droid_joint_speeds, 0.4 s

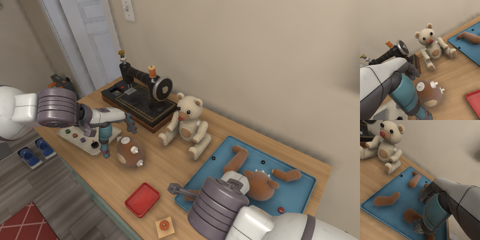R joints 131 38 -92 128 57 -87 88, 647 -8 95, 0 0 -100, 100 6 0, 58, tips 22 22 153, 30 98 154, 6 102 154. L joints 27 96 16 134 68 -70 60, 596 389 139, -1 0 -100, -99 -14 1, 107, tips 22 6 153, 30 -122 154, 6 -122 154. Torso joints 271. Base. Camera 385 -106 678, 53 50 -69, 65 -76 -6

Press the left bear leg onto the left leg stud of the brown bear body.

[-0.03, 0.00, -0.01, -0.01, -0.03, 0.01, 0.00, 0.48, -0.003, -0.015, 0.002, 0.000, 0.010, 0.001, 0.000, 0.000, 0.000, -0.05, 0.04, -0.01, 0.00, -0.03, 0.05, 0.04, 0.09, 0.000, 0.000, 0.000, 0.000, 0.000, 0.000, 0.000, 0.000, 0.000, 0.000, 0.000, 0.000, 0.000]
